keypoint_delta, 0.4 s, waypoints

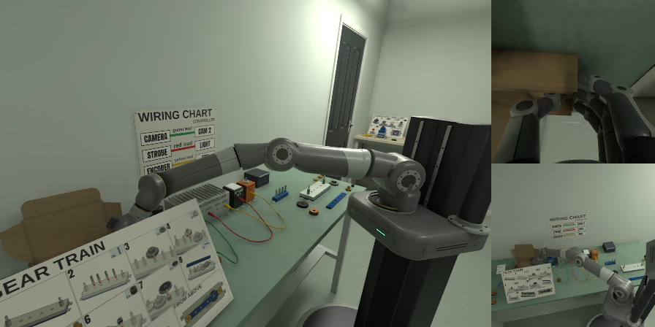R -395 516 538, -47 79 -40, 66 0 -75, 12, tips 0 -22 176, 30 15 178, 0 13 178, -30 13 178. Base. Camera 563, 1 31 95, 100 -3 0

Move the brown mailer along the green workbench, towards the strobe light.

R500500500508500491492500509t500506500i500494500m500494500r500494500 B500500500
